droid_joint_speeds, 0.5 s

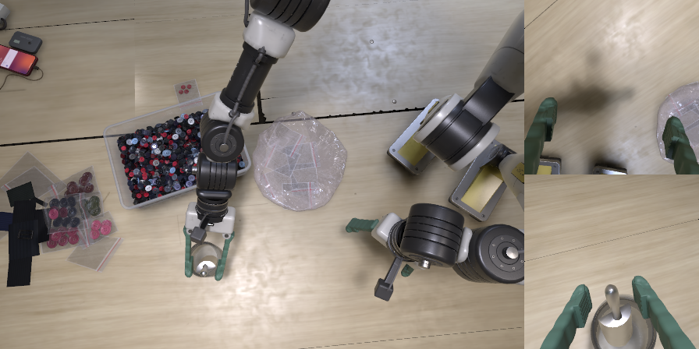R joints 54 25 -29 55 -15 4 10, 664 -316 143, 68 36 -64, 55 -83 12, 50. L joints 49 -4 -55 85 -15 -90 70, 390 -59 231, -1 0 -100, 0 -100 0, 124. Torso joints 65. Camera 583 -208 1021, -19 -17 -97, -64 77 -1

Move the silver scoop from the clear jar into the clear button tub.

[0.01, 0.00, 0.00, -0.02, 0.00, 0.02, -0.01, 0.92, 0.00, 0.00, 0.00, 0.00, 0.00, 0.00, 0.00, 0.00, 0.000]
